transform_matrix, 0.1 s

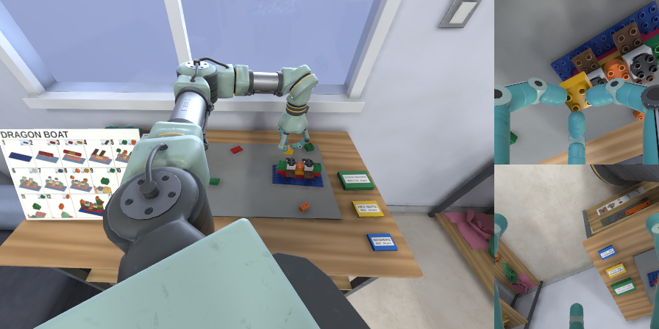R 426 -153 382, 0 0 -100, 0 100 0, 142, tips 0 -82 147, 71 41 147, -71 41 147. L 474 467 130, -1 0 -100, 79 -61 0, 22, tips 0 19 132, 17 -9 132, -17 -9 132. Base. Head 59 46. Camera 67 71 611, 35 60 -72, 86 -51 0
right matrix: -1.000 0.000 -0.002 0.426 0.000 1.000 -0.001 -0.153 0.002 -0.001 -1.000 0.382; gripper: 0.142; thumb: 0.000 -0.082 0.147; index: 0.071 0.041 0.147; middle: -0.071 0.041 0.147
left matrix: 0.608 0.794 -0.006 0.474 0.794 -0.608 -0.001 0.467 -0.005 -0.004 -1.000 0.130; gripper: 0.022; thumb: 0.000 0.019 0.132; index: 0.017 -0.009 0.132; middle: -0.017 -0.009 0.132
base: 0.000 0.000 0.000
head: 1.035 0.802

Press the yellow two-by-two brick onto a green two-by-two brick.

right matrix: -1.000 0.000 -0.001 0.426 0.000 1.000 -0.002 -0.153 0.001 -0.002 -1.000 0.382
left matrix: 0.602 0.798 -0.002 0.516 0.798 -0.602 -0.005 0.416 -0.005 0.002 -1.000 0.129; gripper: 0.008; thumb: 0.000 0.014 0.130; index: 0.011 -0.006 0.129; middle: -0.010 -0.006 0.129
